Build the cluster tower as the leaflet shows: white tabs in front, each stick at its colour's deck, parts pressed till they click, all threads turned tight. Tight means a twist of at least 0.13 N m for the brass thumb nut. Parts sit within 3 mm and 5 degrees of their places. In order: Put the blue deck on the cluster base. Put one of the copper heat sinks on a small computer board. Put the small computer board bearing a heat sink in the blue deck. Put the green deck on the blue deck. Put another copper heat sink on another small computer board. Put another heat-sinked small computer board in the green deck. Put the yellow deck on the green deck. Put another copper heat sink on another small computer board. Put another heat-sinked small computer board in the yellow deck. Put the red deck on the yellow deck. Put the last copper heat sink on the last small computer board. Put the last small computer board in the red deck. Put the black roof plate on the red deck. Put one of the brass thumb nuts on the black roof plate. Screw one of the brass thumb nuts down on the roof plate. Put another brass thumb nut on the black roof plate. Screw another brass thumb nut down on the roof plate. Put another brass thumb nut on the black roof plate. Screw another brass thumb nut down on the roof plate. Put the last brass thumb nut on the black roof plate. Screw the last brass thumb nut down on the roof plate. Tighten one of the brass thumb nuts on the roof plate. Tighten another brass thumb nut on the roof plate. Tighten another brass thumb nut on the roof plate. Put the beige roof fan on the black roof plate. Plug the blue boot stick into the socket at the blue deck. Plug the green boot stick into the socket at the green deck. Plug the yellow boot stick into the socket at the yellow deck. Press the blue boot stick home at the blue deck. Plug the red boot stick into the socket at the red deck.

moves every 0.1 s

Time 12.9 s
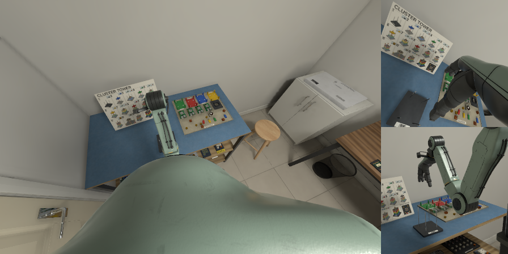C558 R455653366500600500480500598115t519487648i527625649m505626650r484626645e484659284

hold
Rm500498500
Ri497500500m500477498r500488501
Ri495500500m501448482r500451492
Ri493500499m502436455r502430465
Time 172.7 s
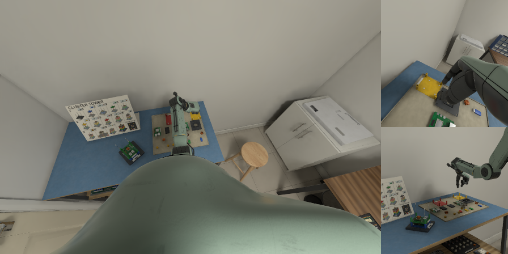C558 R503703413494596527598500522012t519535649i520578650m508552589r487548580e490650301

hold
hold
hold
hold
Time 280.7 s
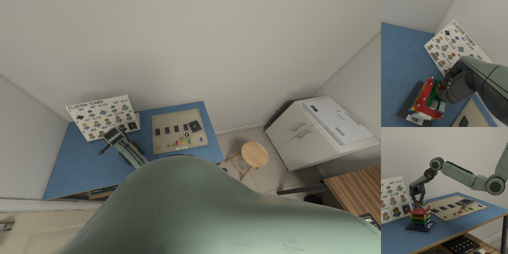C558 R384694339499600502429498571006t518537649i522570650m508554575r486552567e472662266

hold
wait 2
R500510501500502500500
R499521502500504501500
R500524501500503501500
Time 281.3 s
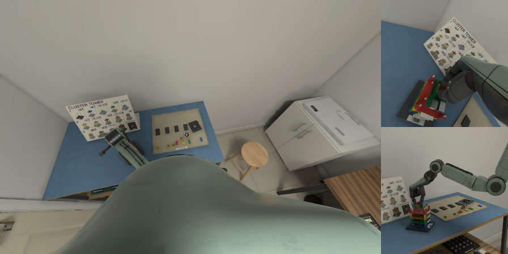C558 R384698339499600501432498573006t518537649i522570650m508554575r486552567e473662266

R500520500
R501514499
R501508499
hold
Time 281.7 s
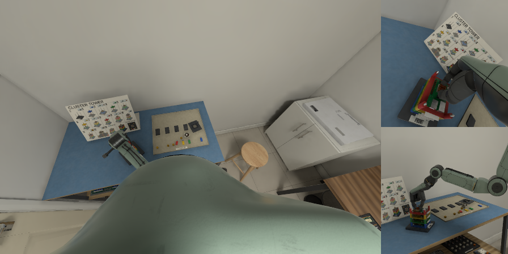C558 R384705339498600502432498573006t518537649i522570650m508554575r486552567e474663265

R500501500t504517496i502485495
hold
hold
hold
R500507500499500499500t504520494i503481493m500500501r500500501
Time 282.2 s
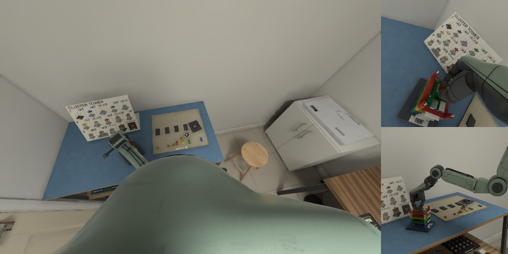C558 R384705339498600502432497573006t519538649i522571650m508554575r486552567e474663265

R500512501498500498500t505529489i505472488
R500516500498500497500t506531488i505471487
R500519500498500497500t504531488
R500520500
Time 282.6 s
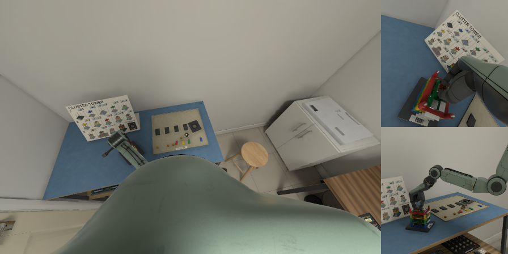C558 R383706340500600500432500574005t518538649i522570650m508554576r486552568e471662267

R500519500
R501514499500500499500
R501509499501500500500
R501504499501500501500
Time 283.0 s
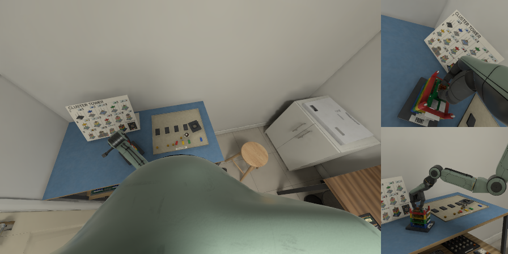C558 R383705340500600501433499574006t518537648i522569650m508554576r486552568e472662266

R501500499501500501500t503524492i503478491
R501499499501500501500t501508498i501492498
Rt501500500i501500500
R500500500t501499500i501500500
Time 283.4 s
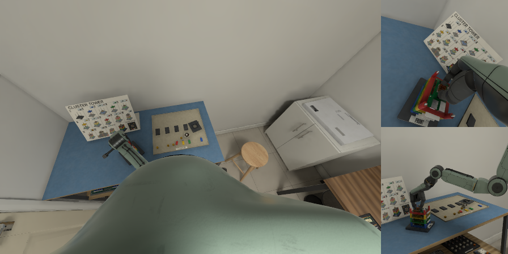C558 R384705339498600502433497574007t518536649i522571650m508554576r486552568e474663264

Rt500499500i500500499
Ri500500499
Rt500498500i499502500
Rt501496500i499507500m500499503r500498503
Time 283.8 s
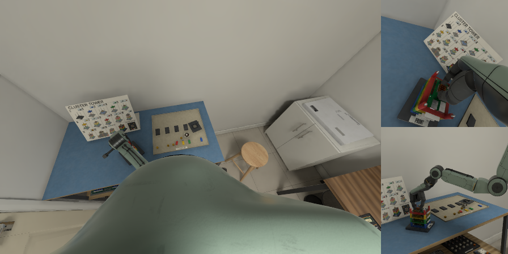C558 R384705339498600502433498574010t518535649i522572650m508554576r486552568e474663264

Rt501496499i499507500m500499504r500497507
Rt501498500m500499508r500497508
Rt500501500m499500506r500499507
Rt500502500m499502505r500500505
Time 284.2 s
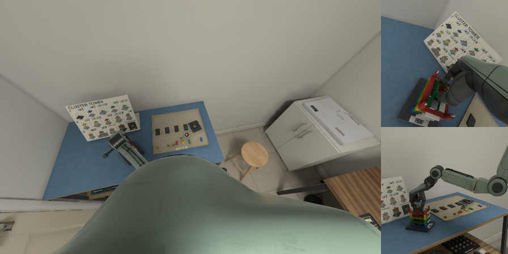C558 R384705339498600502433497574016t519531649i521579650m508553584r487549576e474663264

Rm500500503r500500503
Rm500500503
hold
R500498500m500500502
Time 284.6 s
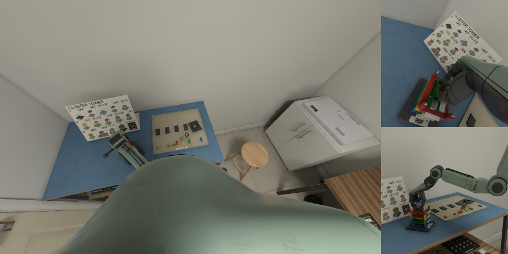C558 R384705339498600502433497574015t519533648i521580650m508553587r487549579e474663264

R500486500
R502472501m500499502
R509465504500503500500
R518466507500508501500t500497500i499503500
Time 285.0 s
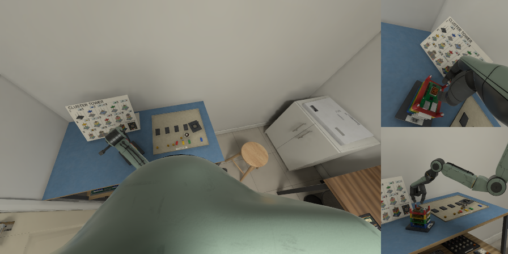C558 R387693340498600502435497576014t519533648i521580650m508552589r486549579e473663265

R529473512500513502500t500493500i498506500
R538483517499517502500t501490500i499509500
R542491519499518501500t500489500i499511500
R543496519500519501500t500489500i500511500
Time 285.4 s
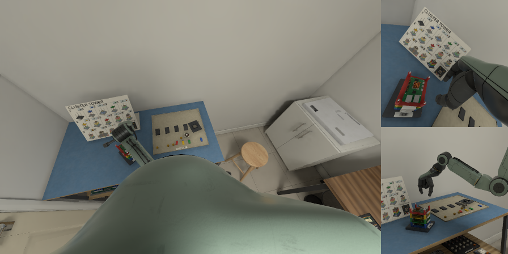C558 R403686347495600503456495590031t519521648i519591650m508552590r486549579e478664265

R544501519500519502500t500489500i500511500
R544505519501519502500t500489500i500511500
R544510519501519501500t500492500
R544513519500519501500
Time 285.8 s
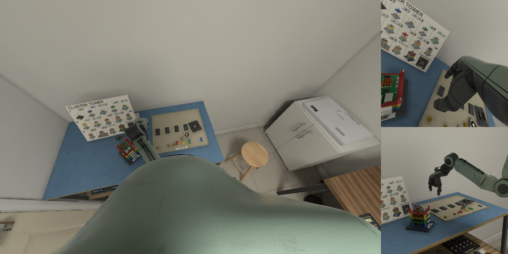C558 R422689356492600505484494598050t519509648i519603650m508552590r486549579e484665261

R545516519500519502500
R545518520501519502500
R544518519501518501500
R545518519501518501500
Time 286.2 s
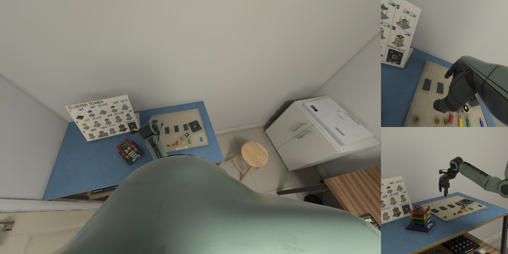C558 R441696365490599507511494599051t519508648i519604650m508552590r486549579e489666259

R545518519501519502500
R544519519500519502500
R544518520500519501500
R544518520501519501500
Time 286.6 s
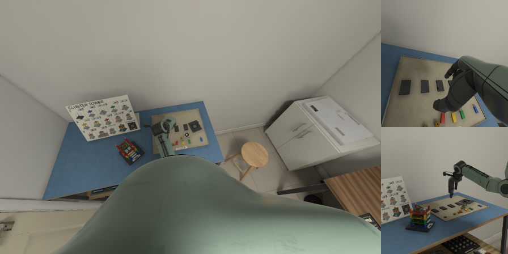C558 R461704373489599510539495592051t519508648i519604650m508552590r486549579e491666260

R545518519501519502500
R544518519501519502500
R544518519501519501500
R544518519500519501500
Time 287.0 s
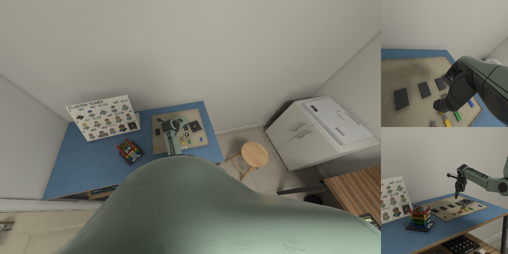C558 R480712382489598513564496577051t519508648i519604650m508552590r486549579e492666264

R545518519500519502500
R544517520501519502500
R544518519501519501500
R543517518500518501500
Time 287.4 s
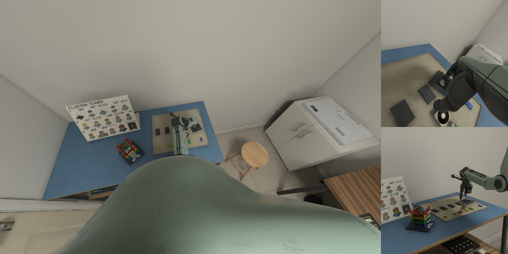C558 R497718389489598516581499559051t519508648i519604650m508552590r486549579e493664273

R538514516500516501500
R529511513501512501500
R515506507501507500500
R505502502
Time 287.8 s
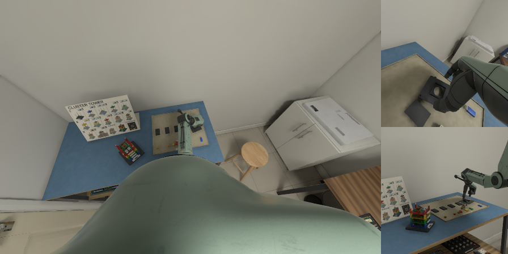C558 R509723395491598518590500543051t519508648i519604650m508552590r486549579e495661281

hold
hold
hold
hold
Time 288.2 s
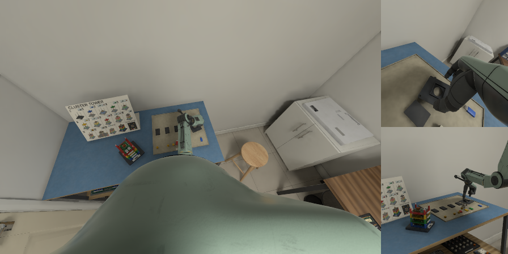C558 R510723395491598519590500543051t519508648i519604650m508552590r486549579e495661282

hold
R499509500
R499517500
R499518501
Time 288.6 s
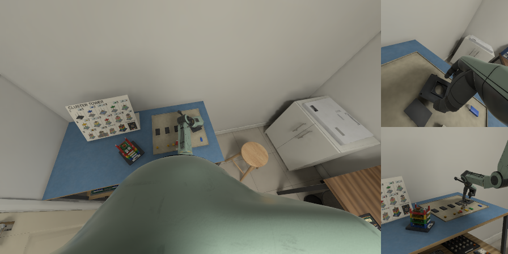C558 R509728395491598518590500543051t519508648i519604650m508552590r486549579e495661282

R500514501
R500508500
hold
R500500499
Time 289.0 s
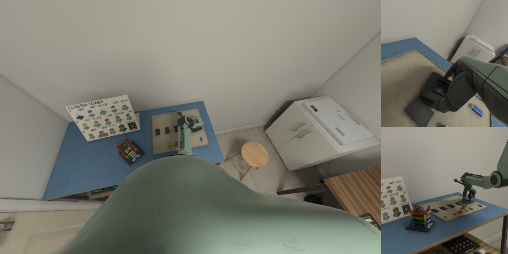C558 R509731395491598519590500543051t519508648i519604650m508552590r486549579e495660283

Rt500504500i500498500
Rt500507500i500495500
hold
Rt501500500i500494500
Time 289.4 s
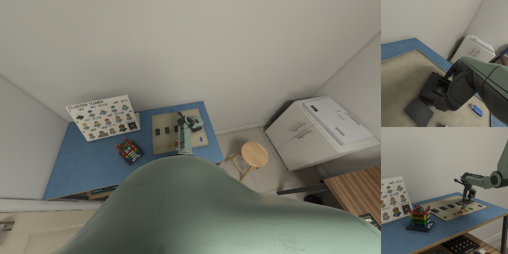C558 R509731395491598519590500543045t519513648i519601650m508552590r486549579e495660283

Ri500495500
Rt500498500i500495500
Ri500495500
Ri500495500
Rt500504500i501498500
